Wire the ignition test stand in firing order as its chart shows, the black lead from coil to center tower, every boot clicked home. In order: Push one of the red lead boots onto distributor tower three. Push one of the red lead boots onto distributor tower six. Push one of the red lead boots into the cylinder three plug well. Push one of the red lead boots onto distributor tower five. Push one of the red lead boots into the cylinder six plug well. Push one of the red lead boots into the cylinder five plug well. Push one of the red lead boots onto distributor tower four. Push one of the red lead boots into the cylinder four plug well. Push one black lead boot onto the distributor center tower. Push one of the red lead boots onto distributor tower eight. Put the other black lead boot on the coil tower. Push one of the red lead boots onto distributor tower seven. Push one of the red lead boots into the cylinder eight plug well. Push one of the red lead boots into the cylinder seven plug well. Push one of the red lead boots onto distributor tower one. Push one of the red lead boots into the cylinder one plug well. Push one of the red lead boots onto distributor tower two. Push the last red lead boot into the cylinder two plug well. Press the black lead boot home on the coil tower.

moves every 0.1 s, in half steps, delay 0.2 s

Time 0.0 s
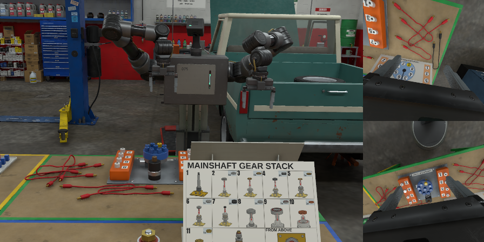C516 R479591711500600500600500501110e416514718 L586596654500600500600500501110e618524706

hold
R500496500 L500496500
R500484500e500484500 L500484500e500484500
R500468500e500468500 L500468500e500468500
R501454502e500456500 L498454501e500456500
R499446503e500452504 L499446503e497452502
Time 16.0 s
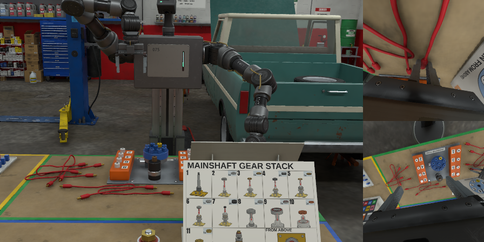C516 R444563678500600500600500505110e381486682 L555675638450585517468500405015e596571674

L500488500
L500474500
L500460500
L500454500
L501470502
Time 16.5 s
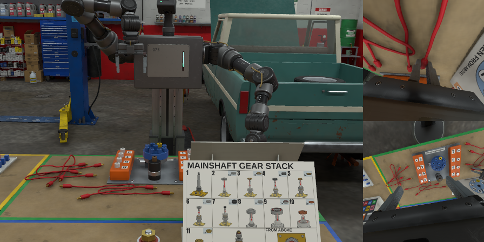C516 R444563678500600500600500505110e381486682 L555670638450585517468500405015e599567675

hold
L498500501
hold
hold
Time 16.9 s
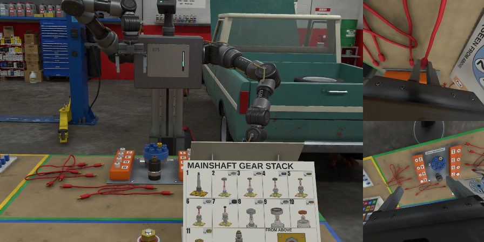C516 R444563678500600500600500505110e381486682 L555667638450585517468500405015e600564675

hold
L500480500
L501458502
L504434500
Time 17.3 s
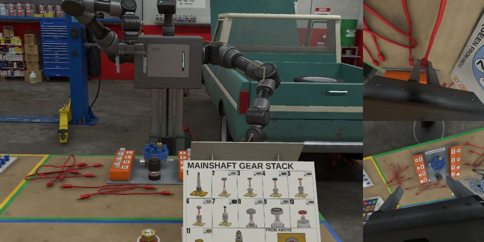C516 R444563678500600500600500505110e381486682 L555665638450585517468500405015e601563675

L508416502
L513398502499502506500
L519384504493506511500e547428534
L529378505484510519500e562430551
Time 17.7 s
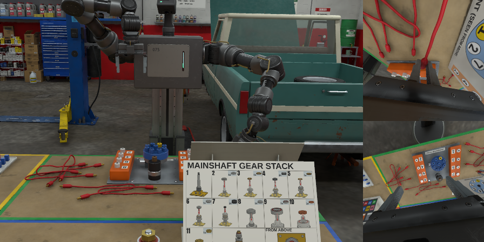C516 R444563678500600500600500505110e381486682 L557648638449585516467498405015e608552678

L536378506476514526500e569442565
L542378507471516532500e569454577
L545378508469516533500
L547378508466514533500
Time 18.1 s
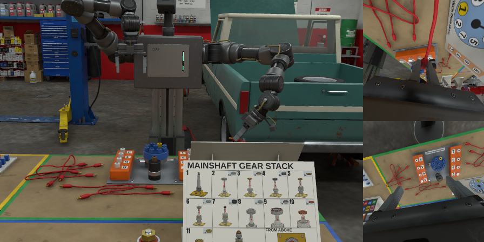C516 R444563678500600500600500505110e381486682 L564622639436577508461477411015e621539692

L549380507465512531500
L549380507462512530500
L549382507462510530500
L552382508461508529500
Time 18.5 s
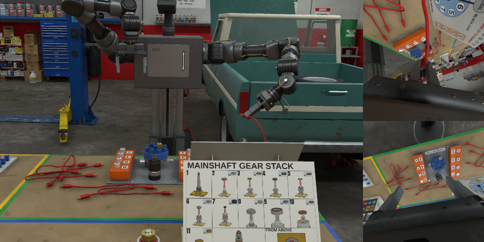C516 R444563678500600500600500505110e381486682 L574596640421561496462446425015e632534709

L552384508460506527500
L546388506459504525500
L539396506459502525500
L531408504462500522500
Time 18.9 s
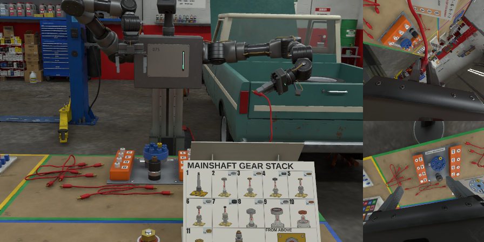C516 R444563678500600500600500505110e381486682 L585572642410541485473420446015e638534723

L523424502468500517500
L513442502479500511500
L507458500490500506500
L502476499
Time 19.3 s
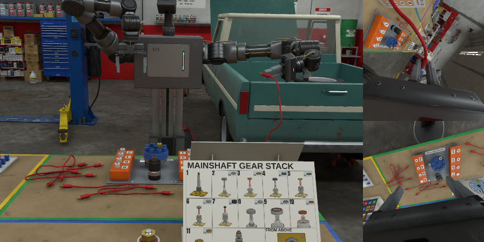C516 R444563678500600500600500505110e381486682 L590555643406525478483407466015e640537730

L499492498498500501500
hold
hold
hold
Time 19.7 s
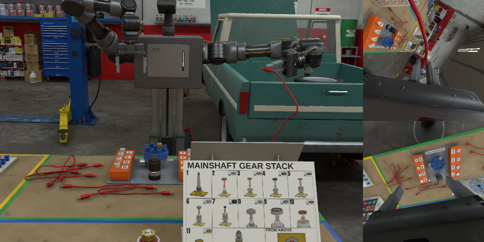C516 R444563678500600500600500505110e381486682 L591552643406524477484407468015e640537730

hold
hold
hold
hold
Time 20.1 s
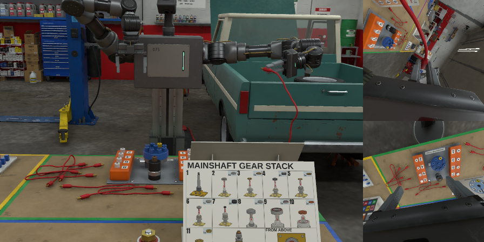C516 R444563678500600500600500505110e381486682 L591552643406523477485407468015e640537730

hold
hold
hold
hold
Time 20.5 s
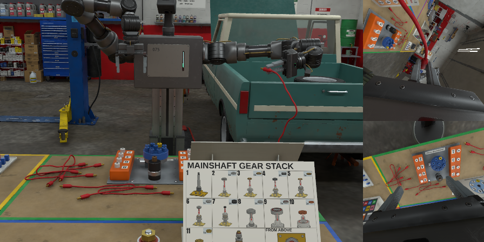C516 R444563678500600500600500505110e381486682 L591552643406524477485407468015e640537730

hold
hold
hold
hold
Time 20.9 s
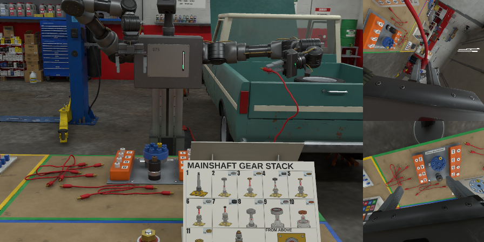C516 R444563678500600500600500505110e381486682 L591552643406524477485407468015e640537730

hold
hold
hold
hold
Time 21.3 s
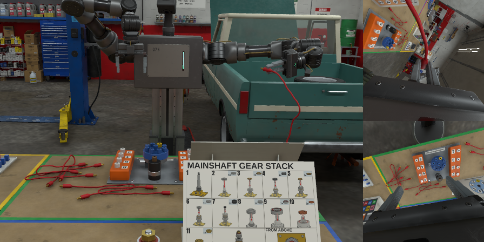C516 R444563678500600500600500505110e381486682 L591552643406524477485407468015e640537730

hold
hold
hold
hold
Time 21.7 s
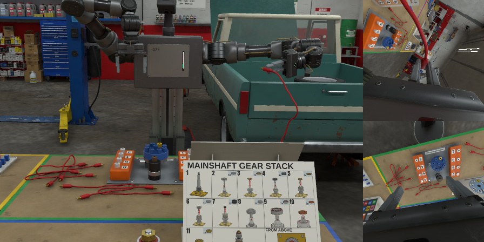C516 R444563678500600500600500505110e381486682 L591552643406524477485407468015e640537730

hold
hold
hold
hold
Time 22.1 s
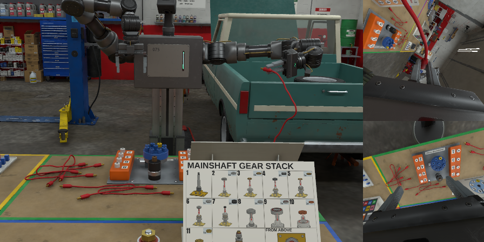C516 R444563678500600500600500505110e381486682 L591552643406524477485407468015e640537730

hold
hold
hold
hold
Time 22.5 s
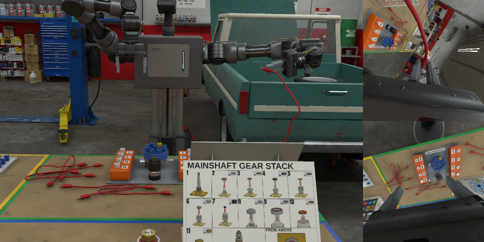C516 R444563678500600500600500505110e381486682 L591552643406524477485407468015e640537730

hold
hold
hold
hold
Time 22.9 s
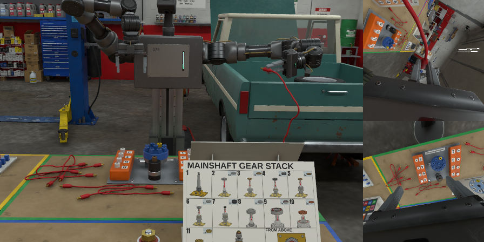C516 R444563678500600500600500505110e381486682 L591552643406524477485407468015e640537730

hold
hold
hold
hold
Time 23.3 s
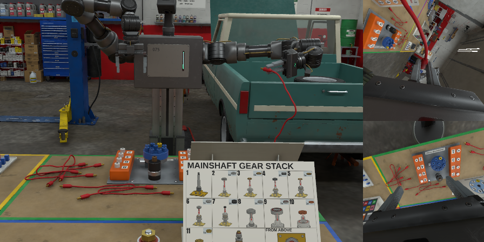C516 R444563678500600500600500505110e381486682 L591552643406524477485407468015e640537730

hold
hold
hold
hold
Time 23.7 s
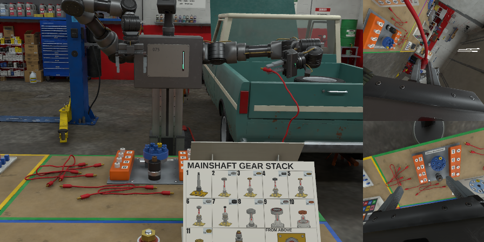C516 R444563678500600500600500505110e381486682 L591552643406524477485407468015e640537730

hold
hold
hold
hold
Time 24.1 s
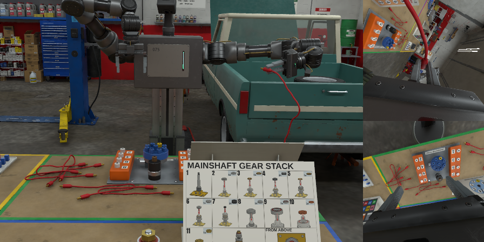C516 R444563678500600500600500505110e381486682 L591552643406524477485407468015e640537730

hold
hold
hold
hold
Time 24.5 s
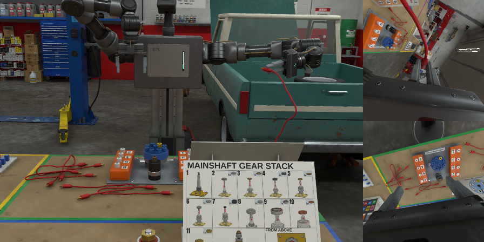C516 R444563678500600500600500505110e381486682 L591552643406524477485407468015e640537730

hold
hold
hold
hold
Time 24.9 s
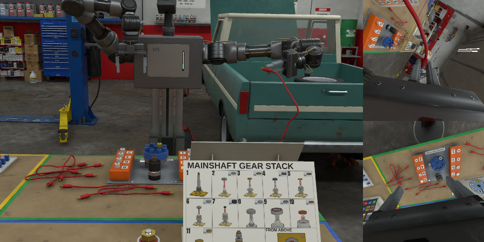C516 R444563678500600500600500505110e381486682 L591552643406524477485407468015e640537730

hold
hold
hold
hold
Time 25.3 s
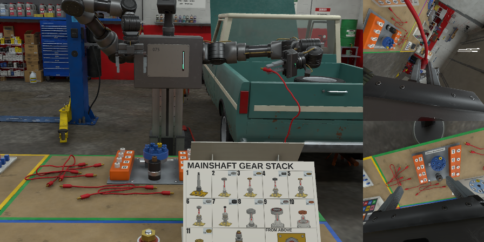C516 R444563678500600500600500505110e381486682 L591552643406524477485407468015e640537730

hold
hold
hold
hold
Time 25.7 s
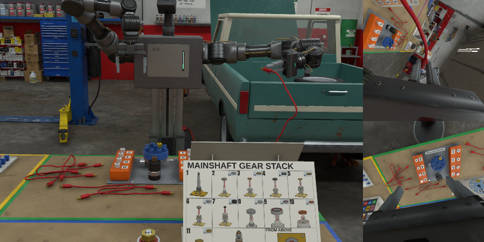C516 R444563678500600500600500505110e381486682 L591552643406524477485407468015e640537730

hold
hold
hold
L498518501
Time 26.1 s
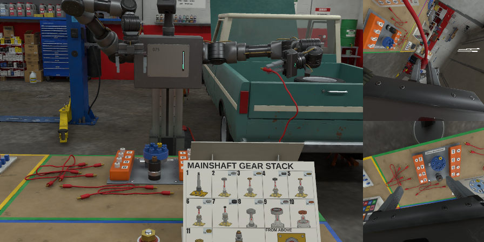C516 R444563678500600500600500505110e381486682 L591552643406524477485407468015e640537730

L496540505
L492562510
L483578515e504518518
L469592529492500498500
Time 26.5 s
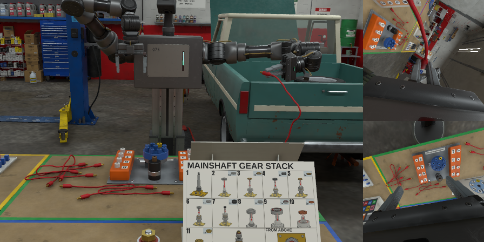C516 R444563678500600500600500505110e381486682 L590560644406524477484407468015e641539731

L454596540481502493500
L440596551465506486500
L428590559452512480500
L419580562443514477500
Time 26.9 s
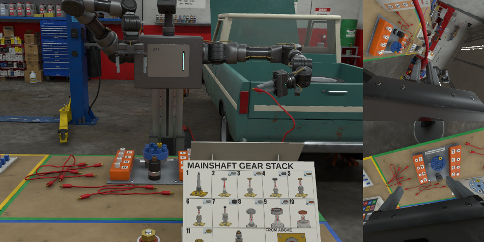C516 R444563678500600500600500505110e381486682 L580580651406525476479404481015e642544738

L414574566439516474500
L409568566439516474500
L406560565441518473500
L401558564441520473500
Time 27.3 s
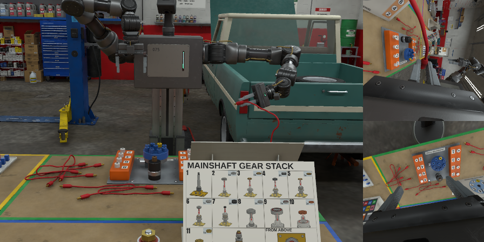C516 R444563678500600500600500505110e381486682 L562596665408531474463411525015e643548743

L398556559441520473500
L396554556441520473500
L393550552440522471500
L390552547443524472500e477548413
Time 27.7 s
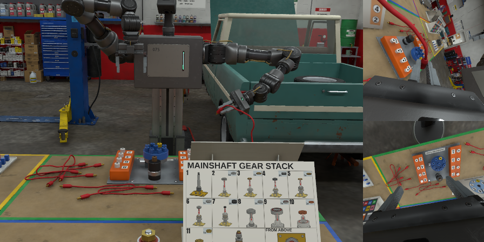C516 R444563678500600500600500505110e381486682 L541608677411537472455439565015e642551737

L388552539443524472500
L385554527445524473500
L385554515452522476500
L391554502465516482500
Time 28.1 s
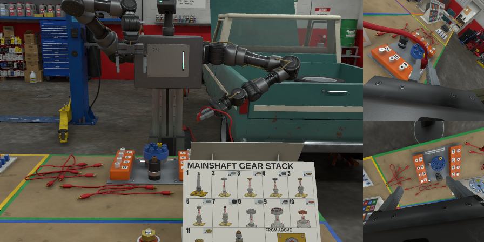C516 R444563678500600500600500505110e381486682 L517619685414542471460480589015e634564716

L402550486478508488500e413584413
L411542466490496492500e410568419
L416534444499484494500
L425524424503470493500
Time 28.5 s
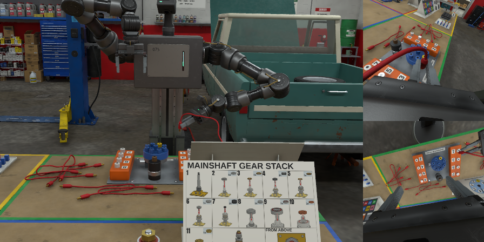C516 R444563678500600500600500505110e381486682 L496629683417546468464500593015e616582696

L434516414504460491500
L448508420503466493500
L461504430502478496500e437496452
L474504443501490497500e459480460
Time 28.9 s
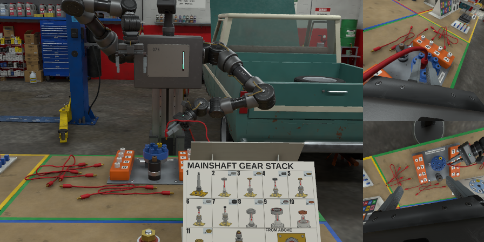C516 R444563678500600500600500505110e381486682 L482634666428550452444499583015e597591684

L485504460e474480474
L492502479e487488487
Le494496494
hold
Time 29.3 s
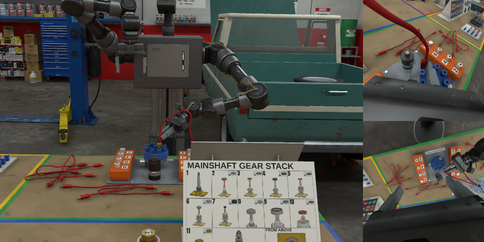C516 R444563678500600500600500505110e381486682 L478634657431551449440500580015e590587678

hold
hold
hold
hold
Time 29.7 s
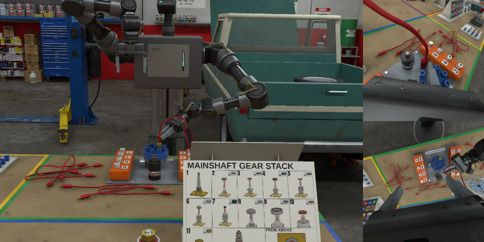C516 R444563678500600500600500505110e381486682 L478634657431551449440500580015e590587678

hold
hold
hold
L495512508
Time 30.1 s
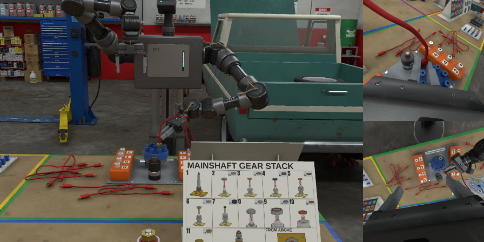C516 R444563678500600500600500505110e381486682 L478635657431551449440500580015e590587678

L492524514
L495524510
L498518504
L500512500
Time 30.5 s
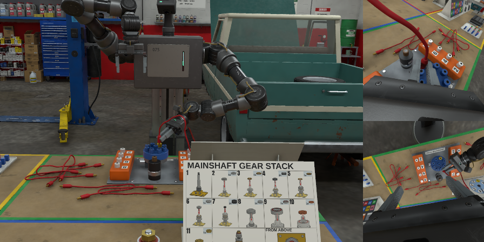C516 R444563678500600500600500505110e381486682 L477638659431551449440500580015e589592680

L500512500
L500512500
L500512500
L500512500
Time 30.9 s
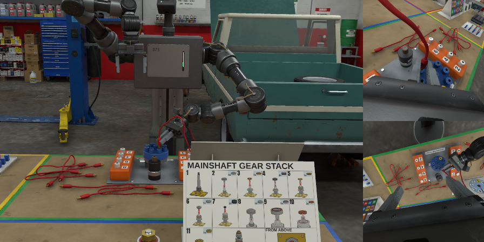C516 R444563678500600500600500505110e381486682 L477641659431551449440500580015e589594681

L498512501
hold
hold
hold
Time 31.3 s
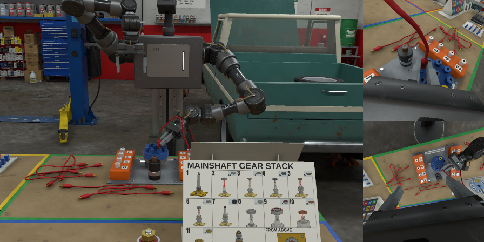C516 R444563678500600500600500505110e381486682 L477643659431551448440500580015e589595682

hold
L500508500
L500514500502500499500
L500518500
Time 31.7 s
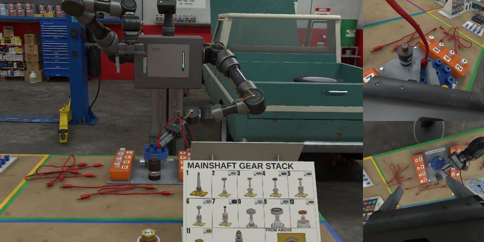C516 R444563678500600500600500505110e381486682 L477643659431551449440500580015e589595682

L499522498502500496500e491500496
L499522498e491498494
hold
hold
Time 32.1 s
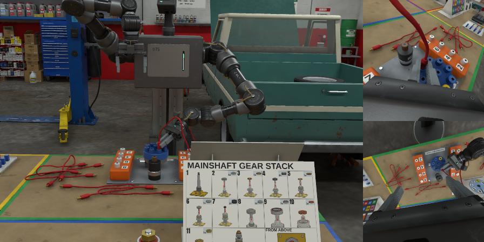C516 R444563678500600500600500505110e381486682 L477645659431551449440500580015e588595682

hold
L500504500502500499500
L500496500500500500500
L500494500
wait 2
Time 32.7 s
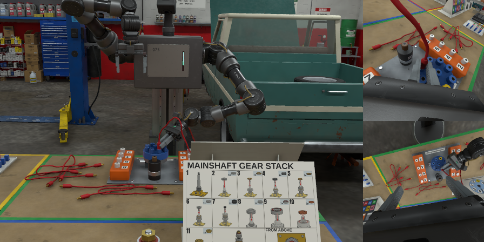C516 R443563678500600500600500505110e381486682 L477645659431552449440500580015e589595682

hold
hold
hold
hold
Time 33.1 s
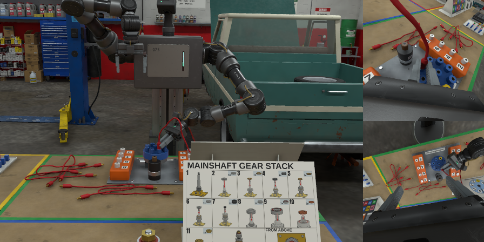C516 R444563678500600500600500505110e381486682 L477645659432552449440500580015e588595682

hold
L500502500
L500508500
L500506500
L500502500500500500510
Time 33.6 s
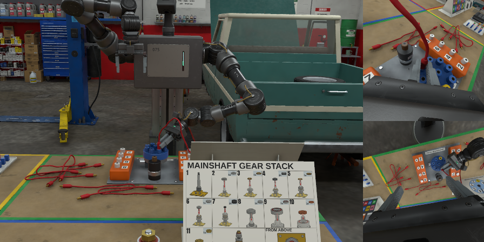C516 R444563678500600500600500505110e381486682 L477645659431552449440500580015e588596682

L500500500500500500507
hold
hold
R501498502500500500460 L502500503
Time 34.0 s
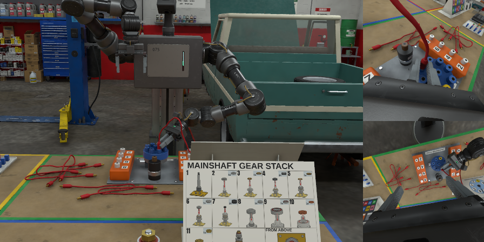C516 R443563678500600500600500505110e381486682 L477645659431551449440500580024e589596683

R503498493500502500460 L506494506
R507500484500508500460e508490505 L511488510
R510510478501526497460e508490505 L515484512
R511520476500544496460e503504493 L518484517
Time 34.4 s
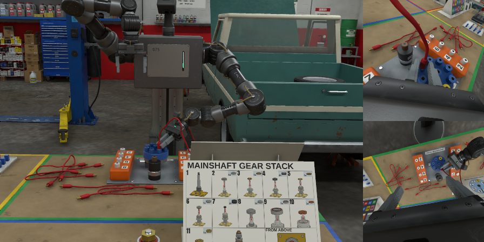C516 R444563677500600500600500504100e382485682 L477644660431551449440500580022e590596683

R510530475501558494460e502520480 L519480523
R511538472503566493470 L521480527
R510544468503570493500 L523478530500502500500
R511548465503572493500 L525474536501504502512
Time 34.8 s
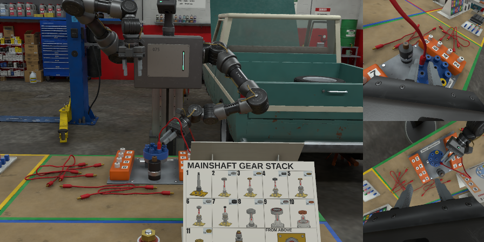C516 R446568671503600500595497469043e382488679 L481640664431551448440500580022e595595686

R514552463503572493500 L526472542498510504500
R517554463506572494500e506542468 L529470546497516507500
R517556463507572493500e507544470 L531470549496522509500
R516558462507572493500e505546471 L532470548495526510500
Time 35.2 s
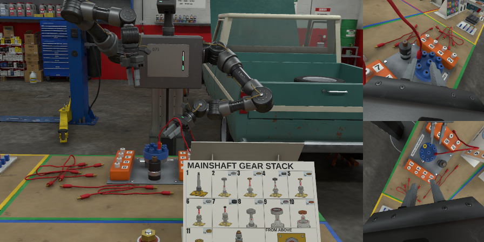C516 R449579664508600501566495425034e384498672 L487635672428549452444499583034e603593691

R513558461507570493500 L531474542495524510500
R513556461508570495500 L529480536496522509500
R513558461508572495500 L530484526495518508500
R514558463510572494500 L529490517496512505500e533468519
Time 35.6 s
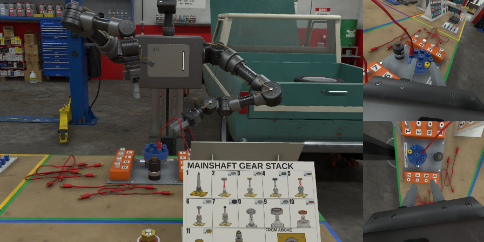C516 R452591656513599501519499402034e385508665 L494629682417542463459499591034e615585698

R516558464510570494500 L529496508499506503500
R514558463511570495500 L529500501502502499500
R514558463513570494500 L529504494502500496500
R514558463513570494500 L531508485504500491500
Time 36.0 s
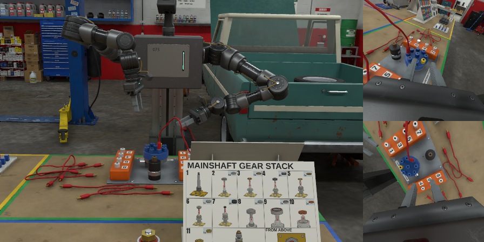C516 R456604647518598502466507406034e386520660 L500627685413539469466499594034e621579702

R514558463515572493500e506550487 L535512476506500487500
R513558464516572495500 L537516468507498481500
R514558463516570495500 L538522462510496478500
R514558463517568494500 L538526455510496475500
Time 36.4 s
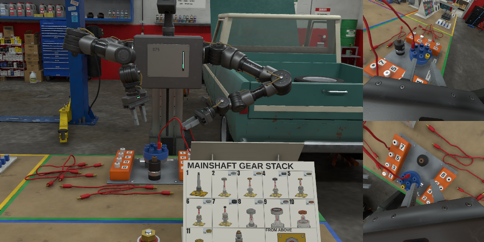C516 R459616639522597502424519438034e388531657 L507629681417547470466499594034e624572702

R514558463517570494500 L536530452512496474500
R513558464517570494500 L533532451512496474500
R513558464518568496500 L530534450512496474500e472456451
R513558464520568495500 L529536452510496475500e466458448
